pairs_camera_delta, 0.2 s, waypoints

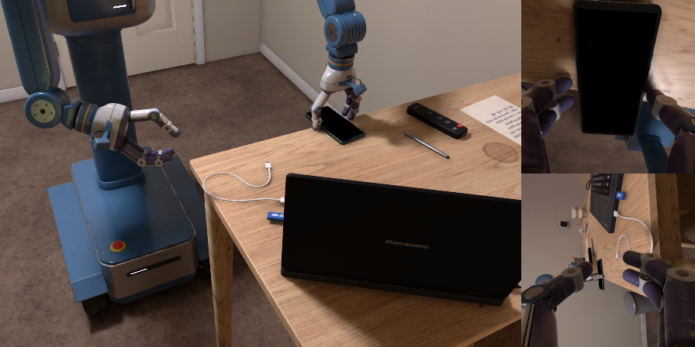R -181 -60 1003, 94 28 20, -34 81 48, 33, tips 0 -26 146, 12 24 146, -12 24 146. L 181 -137 1259, -1 77 64, -84 34 -42, 83, tips 0 53 145, 12 -47 147, -12 -47 147. Camera 705, 3 -77 -63

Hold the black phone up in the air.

R: position x=+0 y=+0 z=+0 grip=+1 thumb thumb_x=+0 thumb_y=+0 thumb_z=+0 index index_x=+0 index_y=+0 index_z=+0 middle middle_x=+0 middle_y=+0 middle_z=+0 | L: position x=+0 y=+0 z=+0 grip=+1 thumb thumb_x=+0 thumb_y=-2 thumb_z=+0 index index_x=+0 index_y=-3 index_z=+0 middle middle_x=+0 middle_y=-3 middle_z=+0
